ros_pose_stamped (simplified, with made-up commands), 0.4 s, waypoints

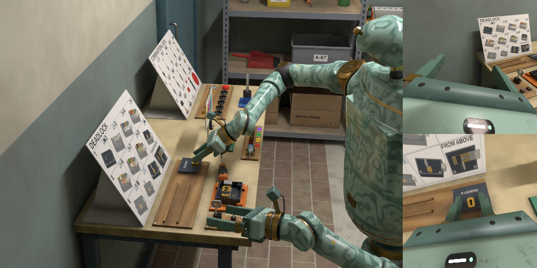R 554 -377 47, 72 -24 -64, -31 -95 1, 38. L 579 177 179, 83 -56 -7, -55 -78 -30, 110. Base. Camera 812 1299 966, -15 -89 -44, -99 17 -1
right_pose: {position: {x: 0.5538, y: -0.3771, z: 0.0475}, orientation: {x: 0.896, y: -0.141, z: 0.416, w: 0.071}}
right_gripper: {position: 0.0377}
left_pose: {position: {x: 0.5786, y: 0.1774, z: 0.1787}, orientation: {x: 0.660, y: -0.315, z: 0.675, w: 0.098}}
left_gripper: {position: 0.1100}
base: {forward: 0.0000, left: 0.0000, turn_left: 0.000}

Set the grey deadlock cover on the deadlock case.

right_pose: {position: {x: 0.5564, y: -0.3752, z: 0.0304}, orientation: {x: 0.897, y: -0.142, z: 0.413, w: 0.068}}
left_pose: {position: {x: 0.5787, y: 0.1774, z: 0.1786}, orientation: {x: 0.660, y: -0.315, z: 0.675, w: 0.098}}
base: {forward: 0.0000, left: -0.0001, turn_left: 0.000}
